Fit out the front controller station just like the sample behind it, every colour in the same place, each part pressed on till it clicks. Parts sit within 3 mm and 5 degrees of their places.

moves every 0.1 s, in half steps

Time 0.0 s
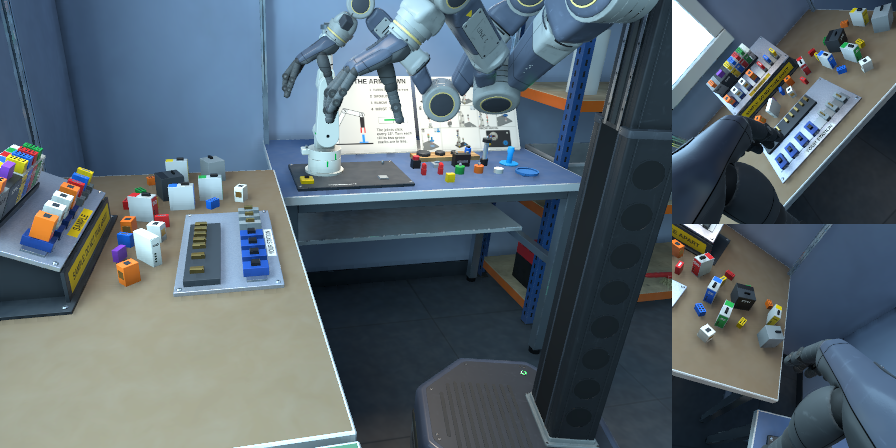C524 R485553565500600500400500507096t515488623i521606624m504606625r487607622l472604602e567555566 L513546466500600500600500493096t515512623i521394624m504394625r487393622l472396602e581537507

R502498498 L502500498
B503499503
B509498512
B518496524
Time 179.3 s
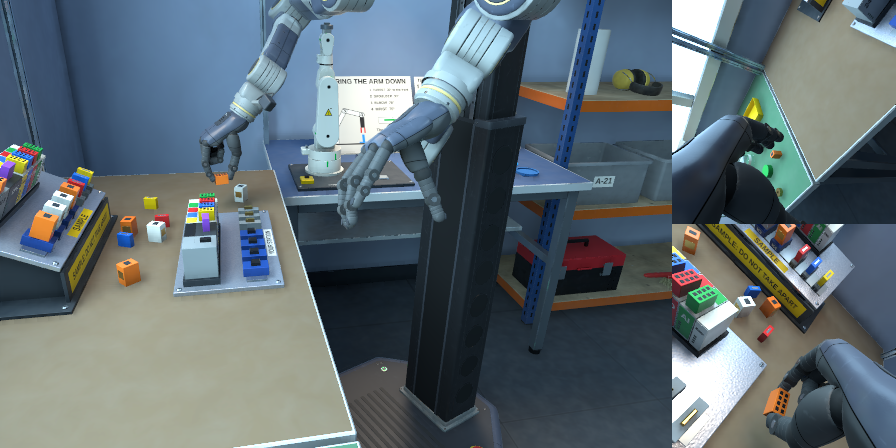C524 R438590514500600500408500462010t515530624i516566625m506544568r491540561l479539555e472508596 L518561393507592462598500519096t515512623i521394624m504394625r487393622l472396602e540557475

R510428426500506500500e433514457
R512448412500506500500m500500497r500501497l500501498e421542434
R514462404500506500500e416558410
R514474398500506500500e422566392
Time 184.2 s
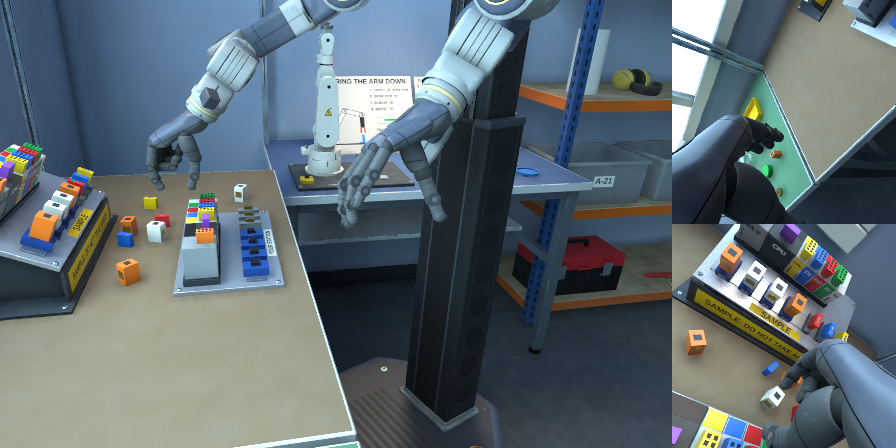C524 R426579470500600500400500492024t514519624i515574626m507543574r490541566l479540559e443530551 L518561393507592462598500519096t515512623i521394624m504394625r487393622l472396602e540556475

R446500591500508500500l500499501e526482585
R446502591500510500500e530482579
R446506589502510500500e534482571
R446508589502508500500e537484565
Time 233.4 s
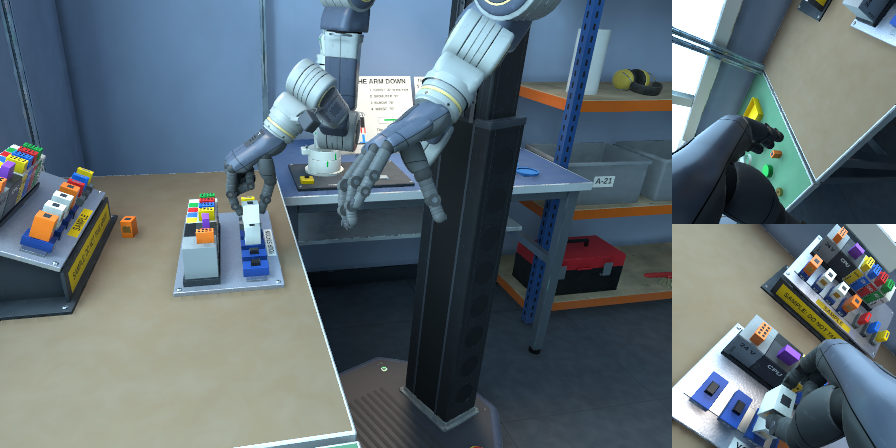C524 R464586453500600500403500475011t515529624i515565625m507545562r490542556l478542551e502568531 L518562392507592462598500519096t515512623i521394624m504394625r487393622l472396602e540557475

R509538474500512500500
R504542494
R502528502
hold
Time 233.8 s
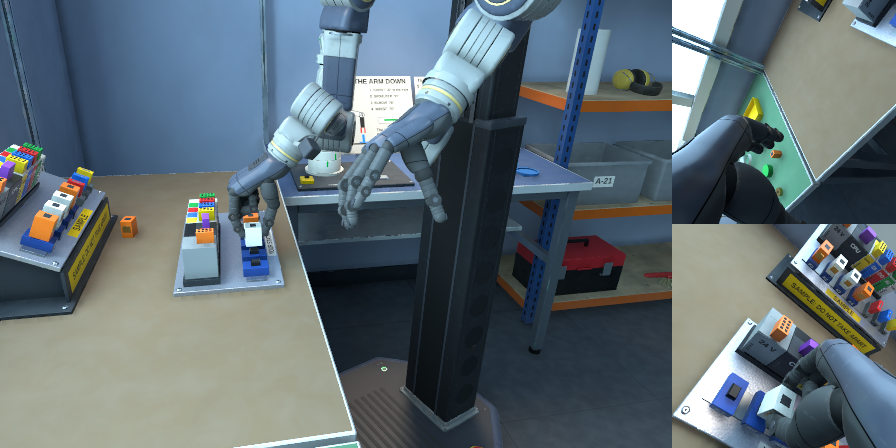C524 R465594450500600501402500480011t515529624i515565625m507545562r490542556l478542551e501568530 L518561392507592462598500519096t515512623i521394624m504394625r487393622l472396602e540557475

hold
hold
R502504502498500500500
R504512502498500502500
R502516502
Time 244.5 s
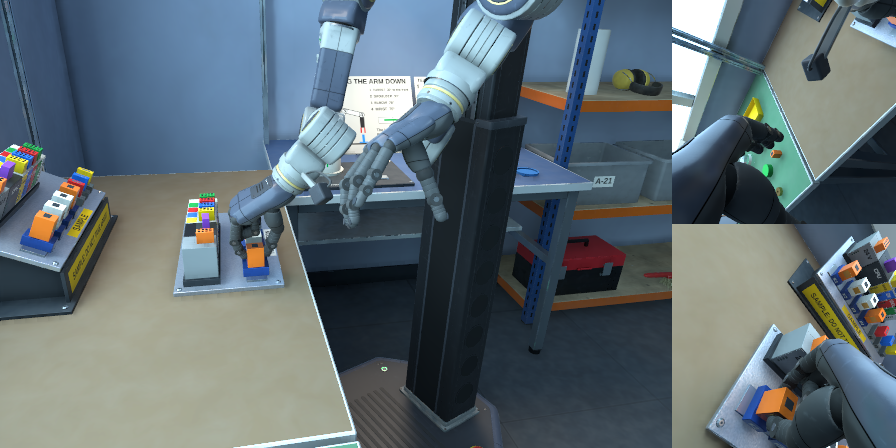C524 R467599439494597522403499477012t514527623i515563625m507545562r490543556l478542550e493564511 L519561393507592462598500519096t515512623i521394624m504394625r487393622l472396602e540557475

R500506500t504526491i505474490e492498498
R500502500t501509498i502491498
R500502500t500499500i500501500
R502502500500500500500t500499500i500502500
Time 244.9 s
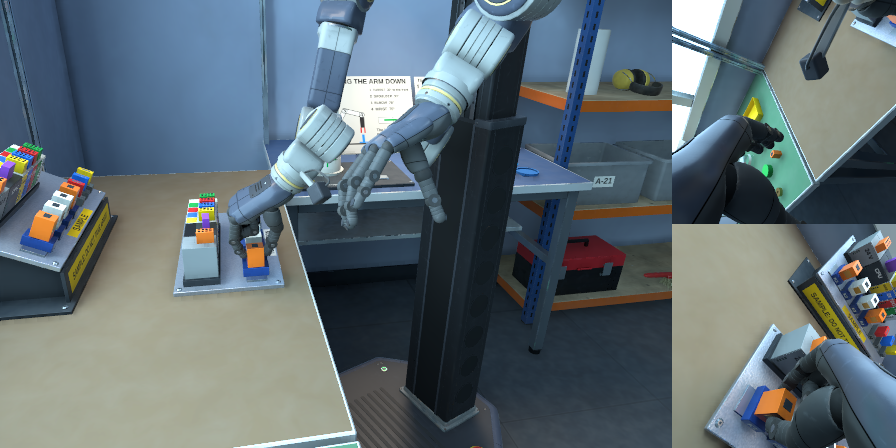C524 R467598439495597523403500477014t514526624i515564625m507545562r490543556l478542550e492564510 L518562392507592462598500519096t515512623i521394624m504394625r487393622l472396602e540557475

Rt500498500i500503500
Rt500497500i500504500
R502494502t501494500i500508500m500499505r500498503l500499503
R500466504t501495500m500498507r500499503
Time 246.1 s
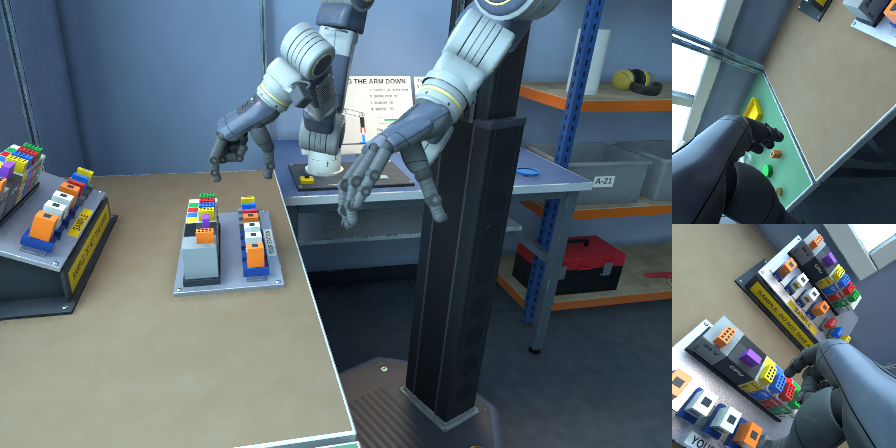C524 R459571463497599516403501477050t515503624i515591625m506544574r490541564l478539558e495567522 L518561392507592462598500519096t515512623i521394624m504394625r487393622l472396602e540557475

R468488605494502500500
R468494605494502500500r500499501
R468498605494500500500
R470498605492500498500
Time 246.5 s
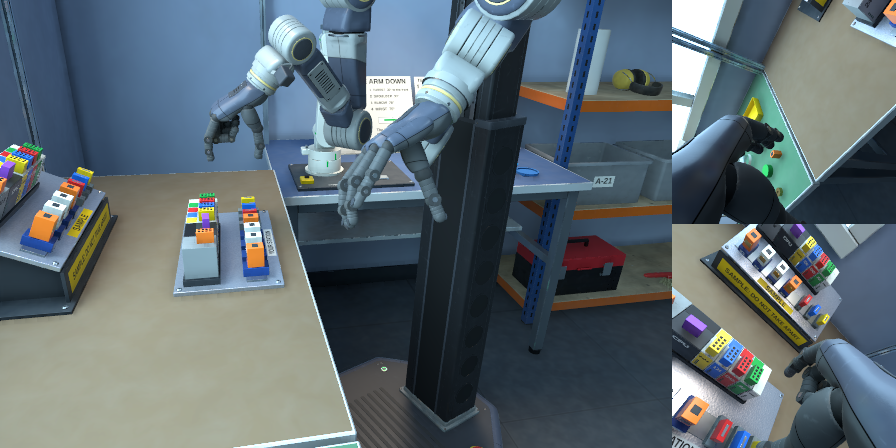C524 R451569486498599511403500478051t515502624i515591625m506544574r490540566l479539559e511567537 L518561392507592462598500519096t515512623i521394624m504394625r487393622l472396602e540557475

R470498603492502498500
R468500603492502500500
R468502605494500500500
R468504605494500500500
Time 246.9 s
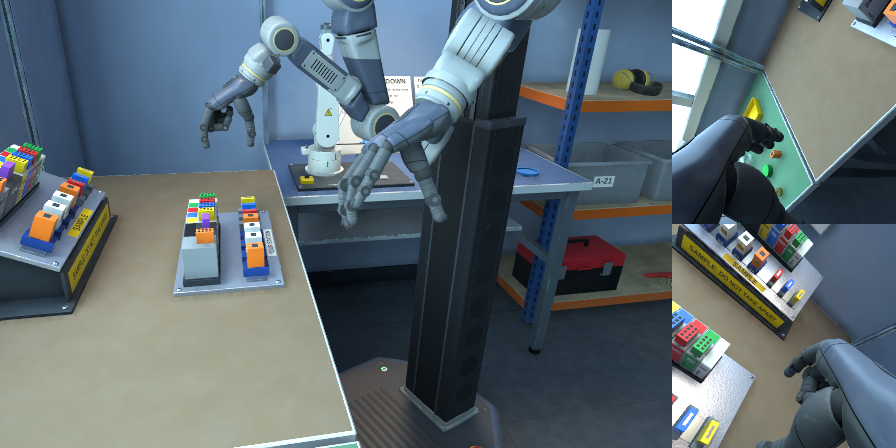C524 R444569509499600505402500478051t515502624i515591625m506544574r490540566l479539559e525565539 L518561392507592462598500519096t515512623i521394624m504394625r487393622l472396602e540557475

R470508599492500498500
R478520576
R485528550498500500500
R495518524
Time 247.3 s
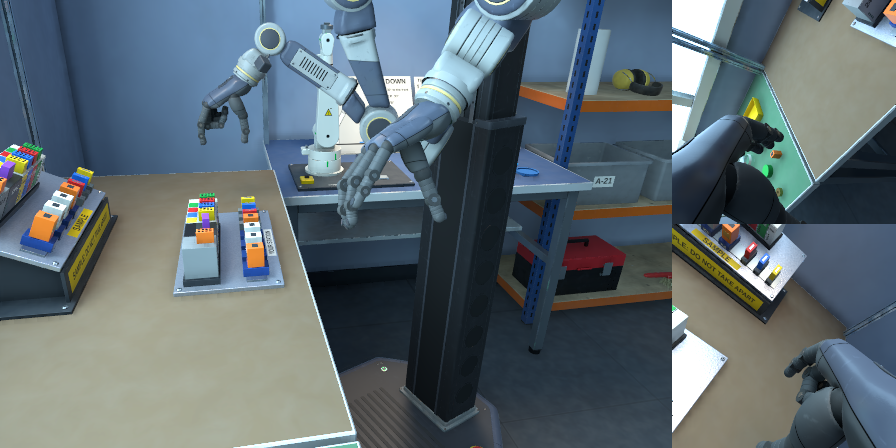C524 R438573526500600500402500478051t515502624i515591625m506544574r490540566l479539559e526565533 L518561393507592462598500519096t515512623i521394624m504394625r487393622l472396602e540557475

R502506506
R504500500
hold
hold
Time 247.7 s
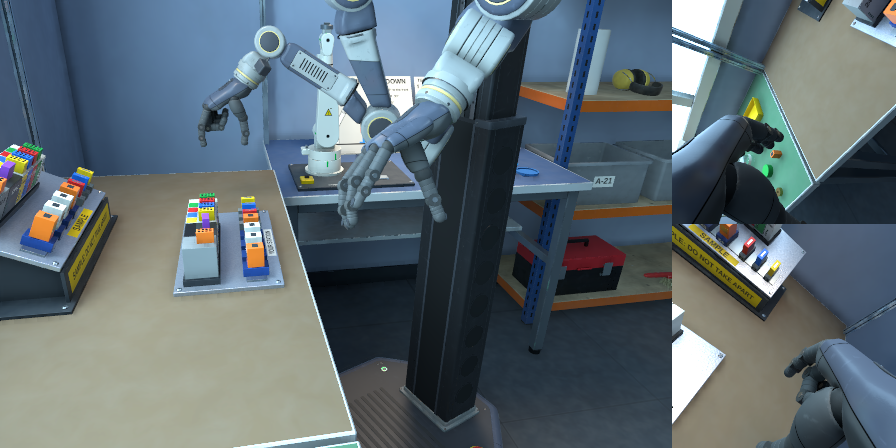C524 R438574527500600500402500478051t515502624i515591625m506544574r490540566l479539559e527565533 L518561392507592462598500519096t515512623i521394624m504394625r487393622l472396602e540557475

hold
hold
hold
hold
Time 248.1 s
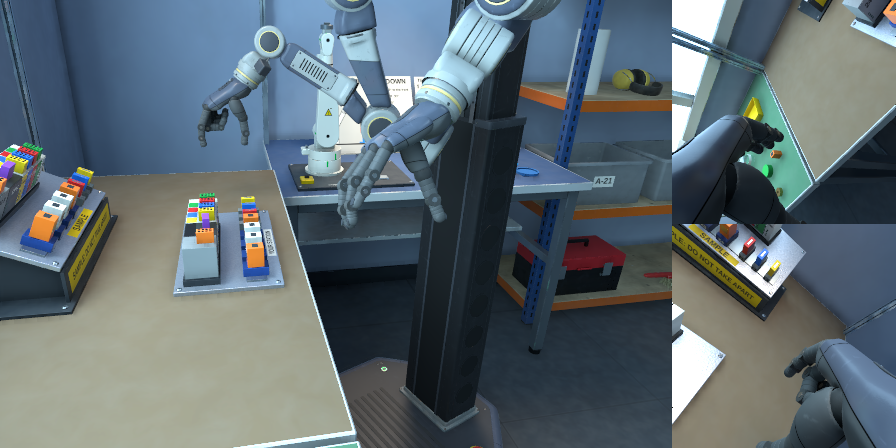C524 R438574527500600501402500478051t515502624i515591625m506544574r490540566l479539559e527565533 L518561393507592462598500519096t515512623i521394624m504394625r487393622l472396602e540557475

hold
hold
hold
hold
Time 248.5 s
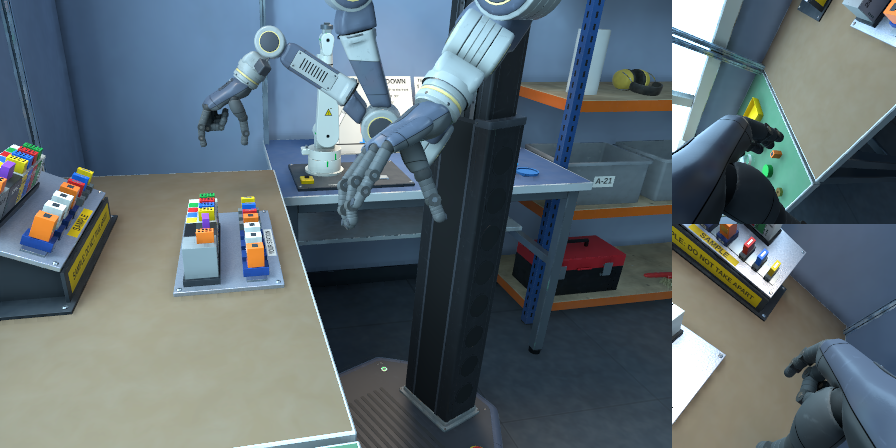C524 R438574527500600501402500478051t515502624i515591625m506544574r490540566l479539559e527565533 L518561392507592462598500519096t515512623i521394624m504394625r487393622l472396602e540557475

done
